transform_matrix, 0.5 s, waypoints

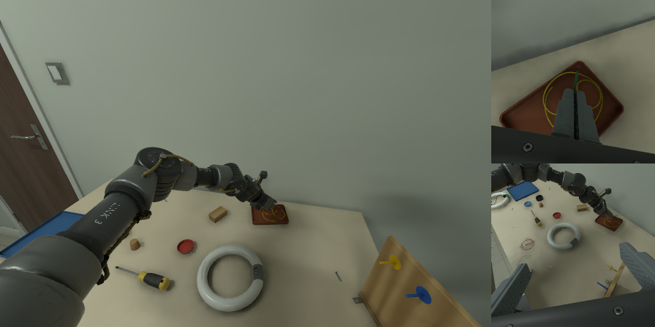R 364 -217 482, 35 76 -54, 93 -35 10, 110. L 786 163 60, 61 -32 -72, -47 -89 0, 2. Base. Camera 136 32 608, 82 31 -47, 35 -94 0
right matrix: 0.111 0.931 0.347 0.364 0.543 -0.349 0.764 -0.217 0.833 0.103 -0.544 0.482; gripper: 0.110
left matrix: 0.640 -0.465 0.611 0.786 -0.335 -0.885 -0.323 0.163 0.691 0.002 -0.723 0.060; gripper: 0.002
base: 0.000 0.000 0.000

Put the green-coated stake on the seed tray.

right matrix: 0.111 0.931 0.347 0.364 0.543 -0.349 0.764 -0.217 0.832 0.104 -0.544 0.482
left matrix: 0.640 -0.465 0.612 0.782 -0.335 -0.885 -0.323 0.170 0.691 0.002 -0.722 0.029; gripper: 0.000
